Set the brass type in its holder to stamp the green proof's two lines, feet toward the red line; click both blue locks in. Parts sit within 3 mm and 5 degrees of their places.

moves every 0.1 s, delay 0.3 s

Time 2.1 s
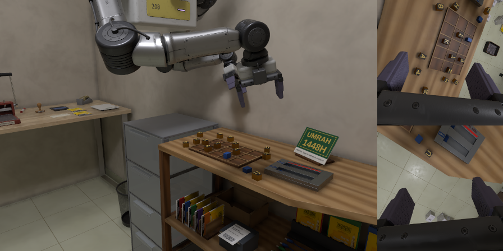C515 R550533438526594524597476492094e456498423 L556542555519582446442466426094e471510609

hold
R500497500 L500497500
R500490500e500491500 L500490500e500491500
R500482500e500482500 L500482500e500482500
R500476499e500477499 L500477500e500478500
R500475500e500478499 L500476500e501480501
R500478500e500479500 L500478500e501480500
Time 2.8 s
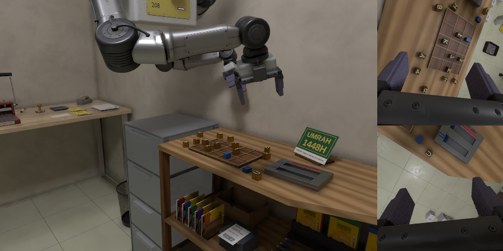C515 R549530438526594524597476492094e456496423 L556539555519582446442466426094e471509609

R500483500e500480501 L500482500e500479499
R500489500e499484502 L500489500e499482499
R500496500
hold
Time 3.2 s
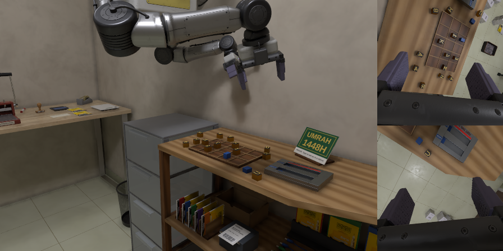C515 R550521438526594524597475492094e456487422 L556530555519582446442466426094e471500609

hold
hold
hold
B500500499
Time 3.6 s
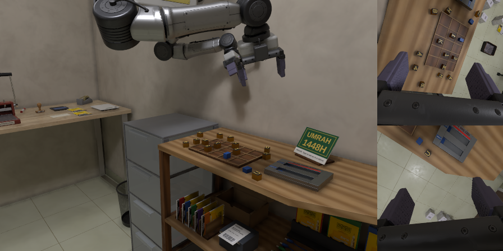C515 R549519438526594524597476492094e456483423 L556527555519582446442466426094e471495609

B500500494
B500500486
B500500478
B500500470
B500500463
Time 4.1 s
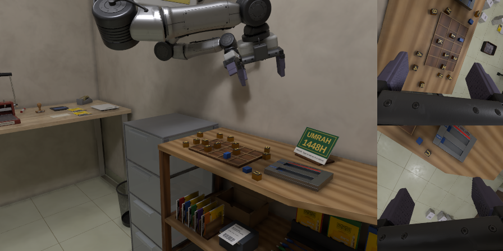C515 R549518438526594524597476491094e455483423 L556527554519582446441466427094e471495609

B500500456
B500500449
B500500443
B500500437
